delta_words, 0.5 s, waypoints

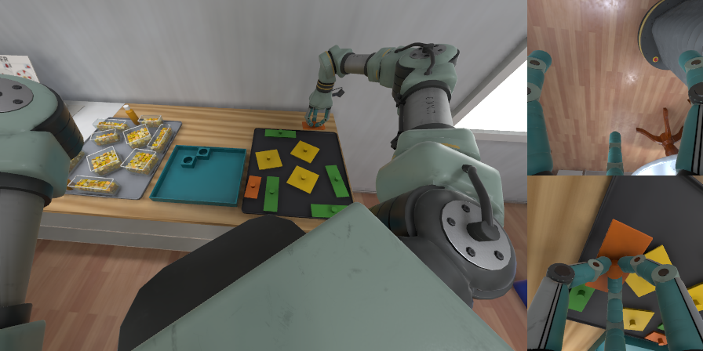R 221 490 631, 0 100 0, -12 0 -99, 10, tips 0 -14 146, 11 6 146, -11 6 146. L -467 310 -37, 0 100 0, 85 0 52, 142, tips 0 82 147, 71 -41 147, -71 -41 147. Base. Head -31 54. Camera 584, 0 81 58, 100 0 0

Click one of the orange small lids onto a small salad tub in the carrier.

R left 5 up 3 away 2 tipaway 0 close 1t500520489i475486482m524486482 L right 1 up 1 tipaway 0 B500500500
